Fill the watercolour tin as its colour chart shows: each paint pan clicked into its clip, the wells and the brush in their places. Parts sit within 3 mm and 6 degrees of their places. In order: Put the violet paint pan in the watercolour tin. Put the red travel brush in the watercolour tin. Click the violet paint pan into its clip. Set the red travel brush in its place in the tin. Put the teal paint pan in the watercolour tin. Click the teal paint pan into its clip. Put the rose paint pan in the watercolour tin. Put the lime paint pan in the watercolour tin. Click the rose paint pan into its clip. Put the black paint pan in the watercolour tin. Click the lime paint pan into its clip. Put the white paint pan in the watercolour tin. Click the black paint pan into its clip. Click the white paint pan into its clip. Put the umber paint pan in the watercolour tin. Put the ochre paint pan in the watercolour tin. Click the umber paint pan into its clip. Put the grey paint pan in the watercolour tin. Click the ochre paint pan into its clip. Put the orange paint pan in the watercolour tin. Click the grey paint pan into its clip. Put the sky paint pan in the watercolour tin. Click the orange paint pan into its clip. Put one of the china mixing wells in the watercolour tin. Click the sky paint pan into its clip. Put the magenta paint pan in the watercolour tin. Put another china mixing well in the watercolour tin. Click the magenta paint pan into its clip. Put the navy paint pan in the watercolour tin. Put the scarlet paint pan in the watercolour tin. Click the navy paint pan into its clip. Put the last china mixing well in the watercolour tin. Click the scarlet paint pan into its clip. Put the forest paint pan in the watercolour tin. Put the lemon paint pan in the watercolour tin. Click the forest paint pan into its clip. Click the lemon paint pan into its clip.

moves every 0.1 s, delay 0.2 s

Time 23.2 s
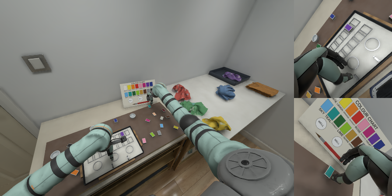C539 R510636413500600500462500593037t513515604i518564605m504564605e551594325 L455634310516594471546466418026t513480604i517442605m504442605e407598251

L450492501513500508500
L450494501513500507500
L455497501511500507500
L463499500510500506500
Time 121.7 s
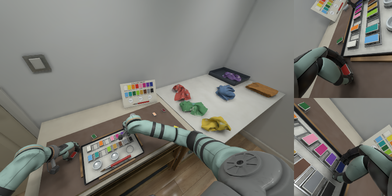C538 R473646351500600500450500587035t513516604i518563605m504564605e558607314 L408647316500600500474500404027t513480604i518441605m503441605e389601221

R508491486490500494500e497495506 L514481506501491498500t502479494i500515496m501509498
R508500485490500494500i499500500 L519483509501488498500t502481495i500513497m501508498
R504509493495500497500 L521486511501487498500t502484496i500511498m501507498
R502510498 L522489511502487498500t501487497i500508498m500505498
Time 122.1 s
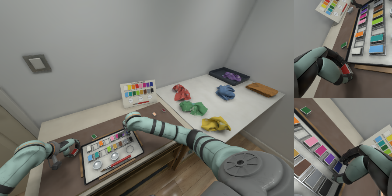C538 R476642347505599491450510586037t513514604i518563605m504565605e558606316 L413640318502600501483501401026t513480604i518442605m503442605e390601225

R502509498499500499500 L523493511502487498500t501491498i500506499m500504499
R502502498i500502501m499500501 L524495513501487498500t500493499i500504499m500503499
R502492499 L524496514501488498500t500495499i500503499m500502499
R502484508500500500500 L524497513502488498500t500496499i500502499
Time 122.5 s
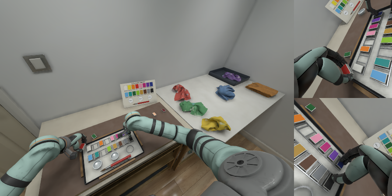C538 R476643347506599489451512586037t513514604i518564605m504564604e558606316 L423637324505600504504504400027t513481604i518442605m504442605e397605232

R503478522502500501500i500499500 L524498511502487498500i500501500m500501500
R504481535503500501500 L524500510502487498500t501493499i500503500m500502500
R504487545504500502500 L524502511503487499500t501489498i499506499m500504499
R504492551505500503500 L523504511503487499500t501488497i499508498
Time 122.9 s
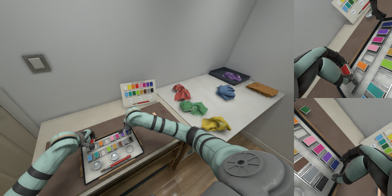C539 R477637353505599490450511586037t513514604i518565605m503564605e557602319 L433636329507599507523505403028t513481604i518441605m504441605e407610237

R504495552505500503500 L522507511502487499500m500505498e525505513
R504498548505500503500 L519509509502488499500t501490498m500505499e517500512
R504501542505500502500 L513511505502490499500i500506499e510499509
R503501529504501502500 L507509502502493499500m500504499e507500504
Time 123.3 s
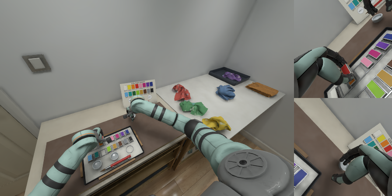C539 R478635378501600497450504587037t513514604i518564605m503564605e555596324 L444640335508599512544508411027t513481604i517442605m503441605e418612243

R501500512 Lt500491498
hold
Lt500493499i500505499m500503499
Li500504499
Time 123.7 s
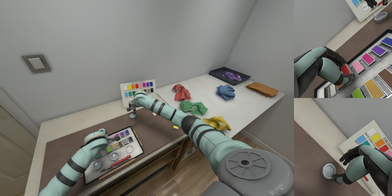C539 R479636386500600500451500587037t513514604i518564605m503564605e553594325 L446643336508599514550508414027t513481604i517441605m503442605e420612243

L500499499t500494499
Lm500502499
R499499498 L499499499
hold
